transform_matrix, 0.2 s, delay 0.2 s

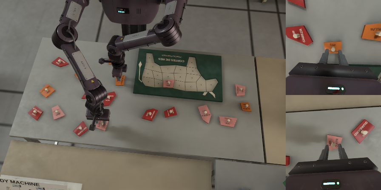R 609 -132 49, 0 0 -100, -2 -100 0, 30. L 331 -57 48, 0 0 -100, -99 12 0, 30. Base. Camera 1085 99 1345, -44 -1 -90, -5 100 1
right matrix: 1.000 -0.025 -0.003 0.609 -0.025 -1.000 0.004 -0.132 -0.003 -0.004 -1.000 0.049; gripper: 0.030
left matrix: -0.122 -0.993 0.003 0.331 -0.993 0.122 0.001 -0.057 -0.001 -0.003 -1.000 0.048; gripper: 0.030
base: 0.000 0.000 0.000

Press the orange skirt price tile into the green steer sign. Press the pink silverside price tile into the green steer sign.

right matrix: 1.000 -0.025 0.002 0.611 -0.025 -1.000 0.003 -0.132 0.002 -0.003 -1.000 0.027
left matrix: -0.122 -0.993 0.003 0.331 -0.993 0.122 0.001 -0.056 -0.001 -0.003 -1.000 0.028
